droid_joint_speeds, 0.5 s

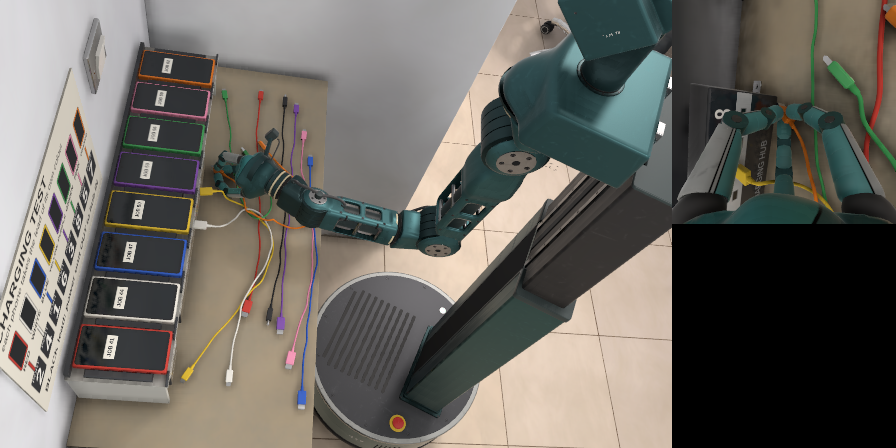R joints -18 -3 101 -78 -27 -104, 572 58 23, 78 -11 -61, -61 9 -79, 7, tips 0 -10 152, 10 6 153, -12 7 153. Torso joints 663. Base. Camera 205 733 1228, 7 -49 -87, -89 -41 17

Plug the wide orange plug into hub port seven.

[0.02, -0.01, -0.04, -0.12, 0.05, 0.13, 1.00, 0.000, 0.000, 0.002, 0.000, 0.000, 0.000, 0.000, 0.000, 0.000, 0.000, 0.000, 0.000, 0.000]
